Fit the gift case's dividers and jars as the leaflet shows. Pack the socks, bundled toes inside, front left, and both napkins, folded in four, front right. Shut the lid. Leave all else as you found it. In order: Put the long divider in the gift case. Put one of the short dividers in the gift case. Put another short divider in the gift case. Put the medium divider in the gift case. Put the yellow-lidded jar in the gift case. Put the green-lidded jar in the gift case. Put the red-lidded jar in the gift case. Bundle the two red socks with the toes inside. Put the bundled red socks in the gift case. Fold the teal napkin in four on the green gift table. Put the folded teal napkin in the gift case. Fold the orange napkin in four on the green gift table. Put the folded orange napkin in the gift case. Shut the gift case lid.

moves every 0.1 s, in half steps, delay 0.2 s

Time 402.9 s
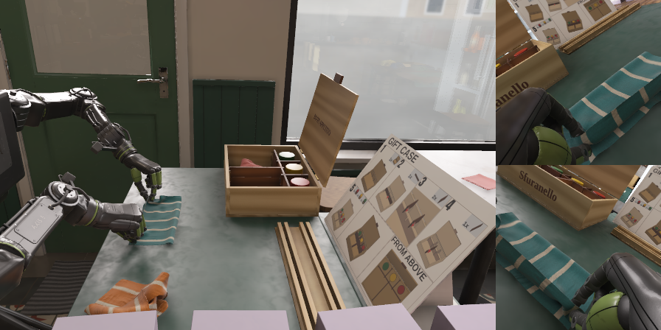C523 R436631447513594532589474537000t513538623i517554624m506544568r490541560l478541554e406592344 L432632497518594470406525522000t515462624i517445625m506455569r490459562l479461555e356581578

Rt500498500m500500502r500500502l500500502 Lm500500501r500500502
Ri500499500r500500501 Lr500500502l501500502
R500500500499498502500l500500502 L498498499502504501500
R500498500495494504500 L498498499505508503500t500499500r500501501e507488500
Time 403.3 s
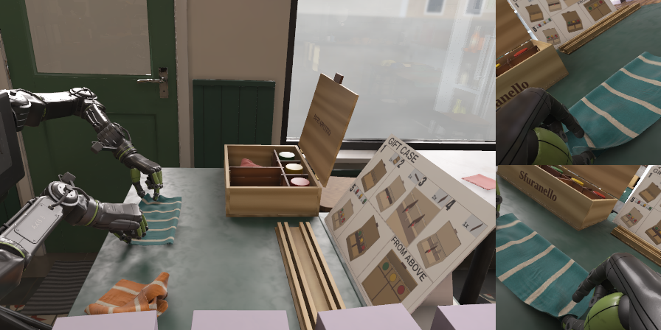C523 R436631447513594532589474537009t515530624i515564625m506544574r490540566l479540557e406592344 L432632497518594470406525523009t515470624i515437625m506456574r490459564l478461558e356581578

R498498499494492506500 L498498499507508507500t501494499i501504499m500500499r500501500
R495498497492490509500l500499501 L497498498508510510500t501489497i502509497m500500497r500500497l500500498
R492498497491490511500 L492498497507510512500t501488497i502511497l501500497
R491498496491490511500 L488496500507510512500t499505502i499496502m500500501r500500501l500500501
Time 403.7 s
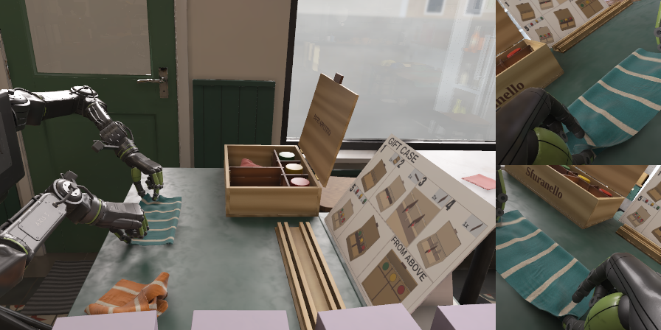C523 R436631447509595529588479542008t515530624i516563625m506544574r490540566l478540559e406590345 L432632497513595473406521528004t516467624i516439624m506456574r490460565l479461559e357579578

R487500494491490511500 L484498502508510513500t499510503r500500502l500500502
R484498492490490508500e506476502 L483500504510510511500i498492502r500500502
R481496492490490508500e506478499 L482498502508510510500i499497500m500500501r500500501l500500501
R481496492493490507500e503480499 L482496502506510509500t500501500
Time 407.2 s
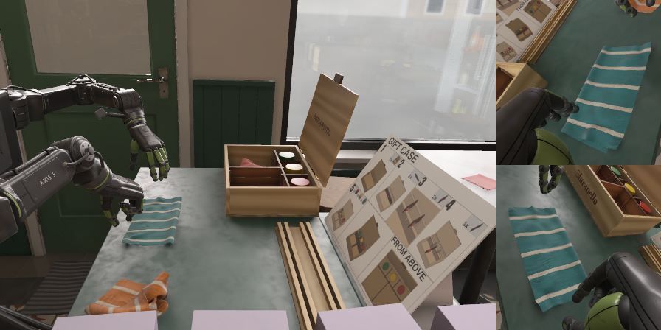C523 R433614439493600506569500573009t515530624i516563625m506544574r490540566l478539560e407569341 L428615505494600492421500561096t515512623i521399626m504395625r487394622l472400605e359571578

R499494476 L511498472502518497500r500505500
R500492467 L516498460503528495500e545496486
R503492459499500497500 L518500454503532495500
R503490454e466490468 L519502453503534495500t500497500i500493498m500502500
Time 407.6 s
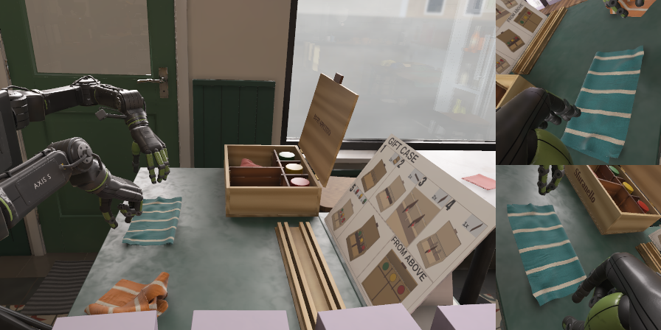C523 R433613435493600506569500573009t515530624i516563625m506544574r490540566l478539560e405569339 L430615501496600494428501569086t515504624i521405627m504402625r488401622l473404606e363571577

R503490454498500499500 L518504454502532494500t500491501i500496499m500503500
R503492454 L517504456502532494500t500501500i500497498m500500501
R505494456498500499500 L515506459501530496500
R506496454 L515506462502528497500m500499500
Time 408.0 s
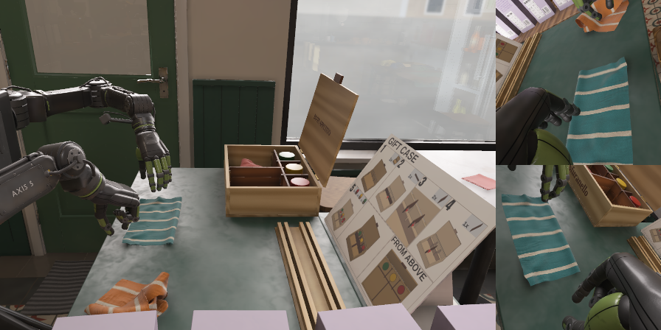C523 R435612425494600506569500573009t515530624i516563625m506544574r490540566l478539560e398568332 L435616491498600497448502585080t515499625i520403627m504404625r488402621l473404606e375571572

R506496454497500498500 L514506464502526497500
R506496454 L512506467501524498500i501496498
R506496454498502496500 L511510469501524498500i501494498
R507498452496502495500 L509512468498526499500t500493501i500495499m500502500
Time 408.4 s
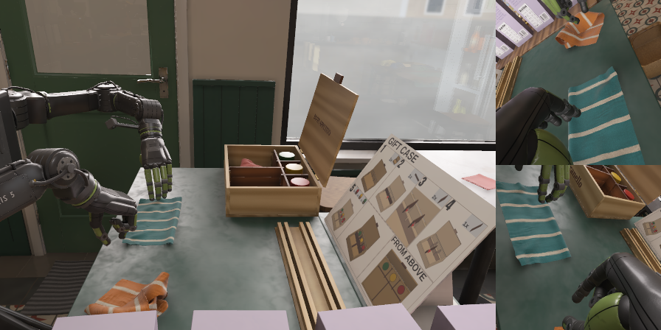C523 R436611415496600504569500573009t515530624i516563625m506544574r490540566l478539560e390568327 L438618482500600498467502594085t515504625i520405627m504403625r488402621l473404606e385573566

R509498453495502497500 L508516469498524499500t500486502i500499500m500504500
R509498453495504497500 L507520474500522500500t500482501i500503501m500505500
R509498453498504496500 L505524482500516500500t500506499i500498499m500498500
R511498454498504496500 L502526489500510500500t500513498i500497498
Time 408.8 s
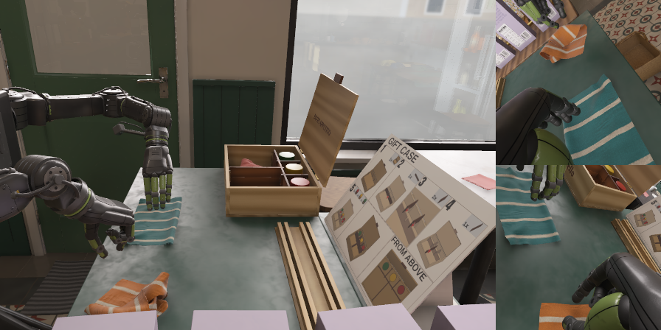C523 R439611404498600502570500571009t515530624i516563625m506544574r490540566l478539560e383569322 L441621475500600498485502599075t515494626i521403627m504406625r488402621l473404606e392576560

R509498461 L501530496t500512499i500498499e503510495
R509498465 L500534500500502500500t500505499i500500499e502508497
R506498476 L499528502
R504498483 L499520502
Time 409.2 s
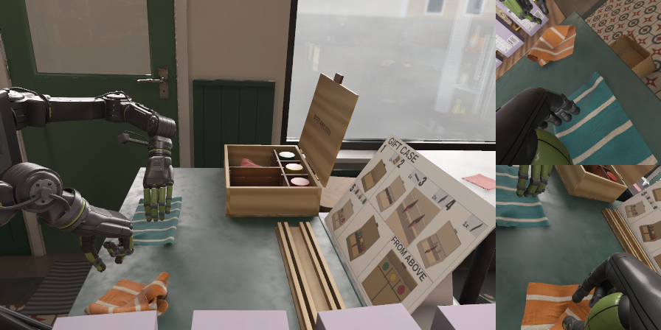C523 R441611395500600501572499570009t515530624i516563625m506544574r490540566l478539560e376569319 L442628473500600498492502600085t515503625i521402626m504403625r488402621l473404606e395579556

L498508503
hold
L497498501
hold
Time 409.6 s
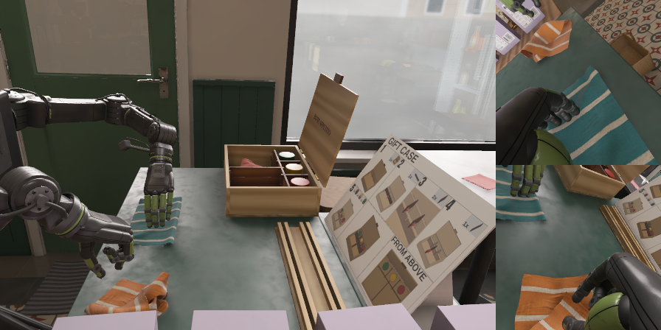C523 R442611391500600500572499570009t515530624i516563625m506544574r490540566l478539560e374569318 L442632473500600498493502600086t515504624i521402625m504403625r488402621l473404606e395581556

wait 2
L498498503
R498496503
hold
R498498503 L499498502
hold
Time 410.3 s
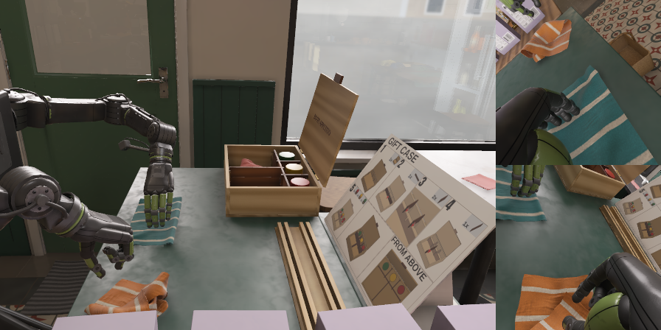C523 R442611391500600500572499570009t515530624i516563625m506544574r490540566l478539560e374569318 L442632473500600498493502600086t515504624i521402625m504403625r488402621l473404606e395581556

hold
L499500502
L499504502
L497506501
L497506501
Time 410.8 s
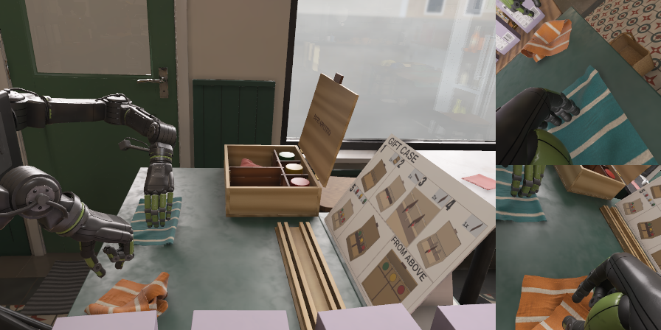C523 R442611392500600500572499570009t515530624i516563625m506544574r490540566l478539560e374569318 L442632474500600498493502600086t515504624i521402625m504403625r488402621l473404606e395581556

L497506501
L499506502
L499506502
L499508502
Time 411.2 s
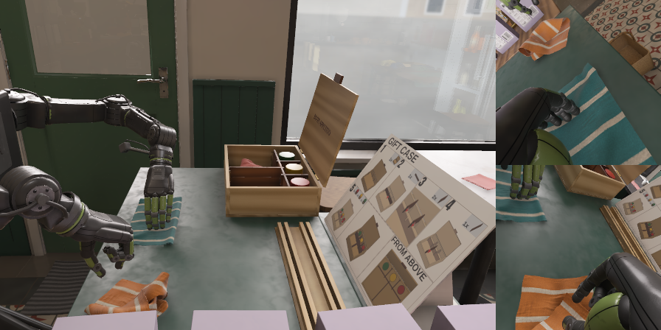C523 R442611392500600500572499570009t515530624i516563625m506544574r490540566l478539560e374569318 L442634474500600498493502600086t515504624i521402625m504403625r488402621l473404606e395582556

Lm500499500
L499506502
hold
Lt500498500
Lt500498501
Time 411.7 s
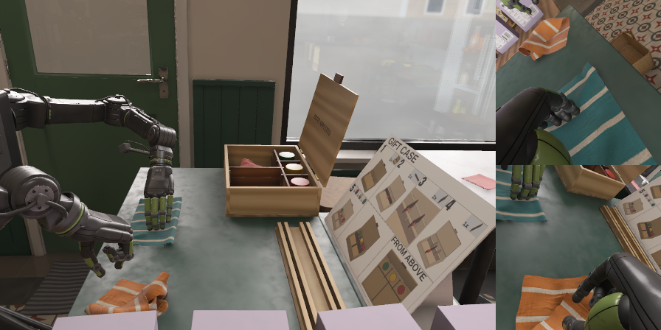C523 R442611392500600500572499570009t515530624i516563625m506544574r490540566l478539560e374569318 L442634473500600498492502600087t515505624i521402625m504403625r488402621l473404606e395582556

hold
Lm499498501
hold
Lt500495500i500506500m500505500r500505500l500505502
L498508503500500500500t500496500m500505500
L498506503t500495500i500505500r500505500l500505502
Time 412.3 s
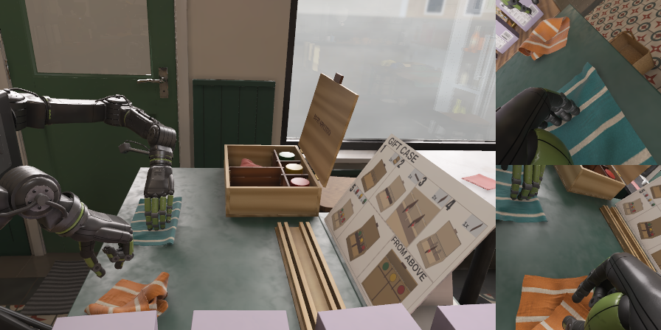C523 R442611392500600500572499570009t515530624i516563625m506544574r490540566l478539560e374569318 L442634473500600498493502600087t515504625i521403625m504402625r488402621l473404606e395582556

Lt500494500i500506500m500505500r500505500l500505501
Lt500494500i500506500m500505500r500505500
Lt500493500i500506500m500505500r500505500l500504500
L497506501t500493500i500506500m500505500r500505500l499503500
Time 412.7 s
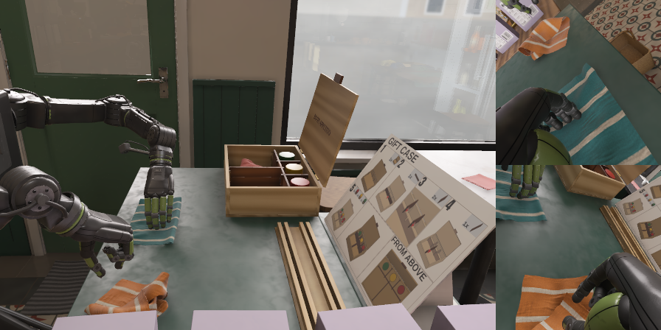C523 R442611392500600500572499570009t515530624i516563625m506544574r490540566l478539560e374569318 L442634473500600498492502600078t515502624i521411625m504407625r488410621l473413610e395582556

Lt500492500i500506500m500505500r500505500l499503500
Lt500492500i500506500m500505500r500505500l500504500
L498508503t500492501m500505501r500505500
Lt500492501i500505501m500505501r500505500l500503500
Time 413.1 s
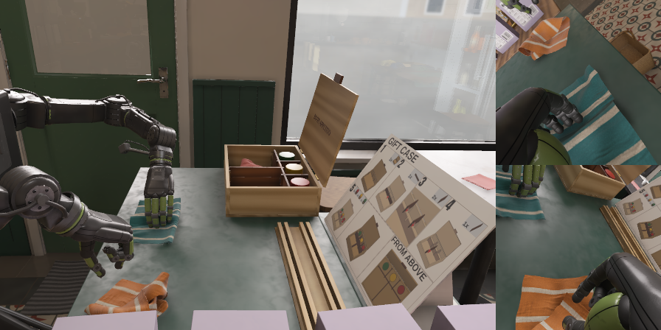C523 R442611392500600500572499570009t515530624i516563625m506544574r490540566l478539560e374569318 L442634473500600498492502600067t515496624i521417625m504412625r488416621l472417610e395582556

Li500505500m500505500r500505500l500503500
L498508503i500505500m500505500r500505500l500503500
Lt501495500i500505500m500505500r500505500l500504500
L496506502t501495500i500505500m500505500r500505500
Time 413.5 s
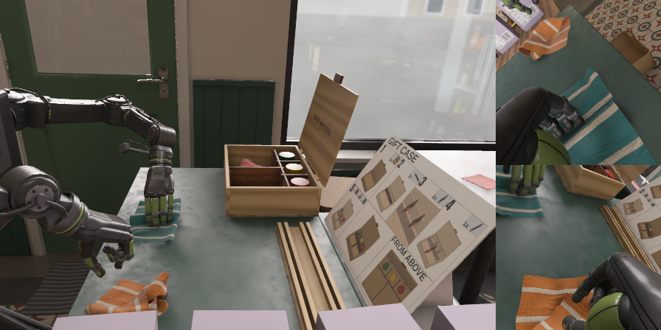C523 R442611392500600500572499570009t515530624i516563625m506544574r490540566l478539560e374569318 L442634473501600498492502600058t514492624i521422625m504418625r488423621l472422610e395582556

Lt501495500i500505500m500505500r500505500l500504500
Lt501494500i500506500m500505500r500505500l500504500
Li500506500m500505500r500505500l500504500
Lt501494500i500506500m500505500r500505500l500504500
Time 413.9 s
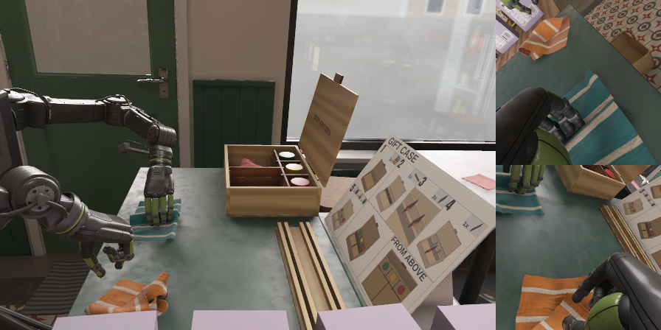C523 R442611392500600500572499570009t515530624i516563625m506544574r490540566l478539560e374569318 L442634473500600498492502600050t514490624i521427626m504424625r488429621l472426610e395582556

L499508502t500494500i500506500m500505500r500505500l500505500
Lt500494500i500506500m500505500r500505500l500505500
L498506503t500493500i500506500m500505500r500505500l500506500
Lt500493500i500507500m500505500r500505500l500506500
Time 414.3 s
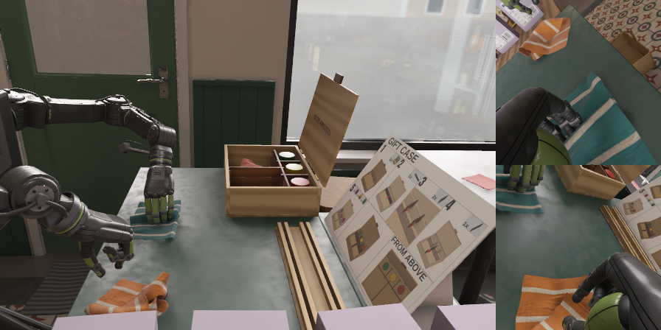C523 R442611392500600500572499570009t515530624i516563625m506544574r490540566l478539560e374569318 L442634473500600498492502600039t515485624i521433626m504430625r488436622l472432610e395582556

L498508503t501493500i500507500m500505500r500505500l500506500
Lt500493500i500507499m500505500r500505500l501506500
Lt500493500i500507499m500505500r500505500l501506500
Lt500493500i500506500m500505500r500505500l500506500
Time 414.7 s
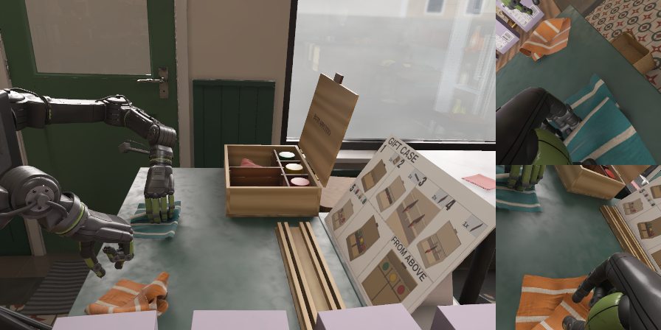C523 R442611392500600500572499570009t515530624i516563625m506544574r490540566l478539560e374569318 L442633473500600498492502600025t515478625i521440626m504437625r488442622l472440610e395582556

Lt500493500i500505500m500505500r500505500l500506499
L497506501t500492500i500506500m500505500r500505500l500506499
Lt501492500i500507499m500505500r500505500
Lt501491500m500505500r500504500
